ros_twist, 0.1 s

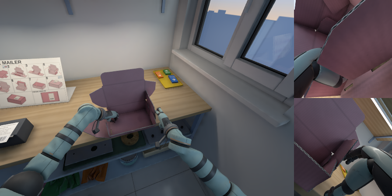R 547 -128 882, 65 10 -76, 74 13 66, 75, tips 12 -4 104, 18 83 105, 3 83 105. L 621 124 815, 31 9 -95, -43 90 -6, 0, tips 15 -36 102, 16 -45 103, 5 -45 103. Base. Head -7 33. Camera 142 -12 1379, 76 -10 -64, -12 -99 1

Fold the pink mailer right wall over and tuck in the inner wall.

right_twist: {linear: {x: -0.001, y: 0.030, z: 0.009}, angular: {x: 0.03, y: 0.08, z: -0.70}}
right_gripper: {position: 0.076}
right_thumb: {thumb_x: 0.000, thumb_y: 0.000, thumb_z: 0.000}
right_index: {index_x: -0.002, index_y: -0.011, index_z: 0.002}
right_middle: {middle_x: 0.000, middle_y: 0.000, middle_z: 0.000}
left_twist: {linear: {x: 0.000, y: 0.000, z: 0.000}, angular: {x: 0.00, y: 0.00, z: 0.00}}
left_gripper: {position: 0.000}
left_thumb: {thumb_x: 0.000, thumb_y: 0.000, thumb_z: 0.000}
left_index: {index_x: 0.000, index_y: 0.000, index_z: 0.000}
left_middle: {middle_x: 0.000, middle_y: 0.000, middle_z: 0.000}
cmd_vel: {linear: {x: 0.000, y: 0.000}, angular: {z: 0.00}}
head: {pan: 0.00, tilt: 0.00}
